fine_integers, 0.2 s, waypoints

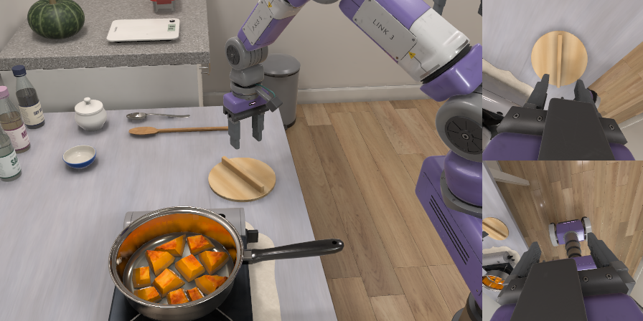R 428 35 404, 0 0 -100, 0 -100 0, 94. L 383 503 124, -1 0 -100, 46 -89 0, 52. Camera -550 590 766, 80 -6 -60, -8 -100 0
42806,3454,40394,-31405,-7,-4,9400,38282,50328,12397,30486,7490,-92,5204

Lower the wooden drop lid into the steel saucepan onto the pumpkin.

42795,3443,40396,-31408,-6,2,9400,38112,50843,8497,30178,8541,39,4804
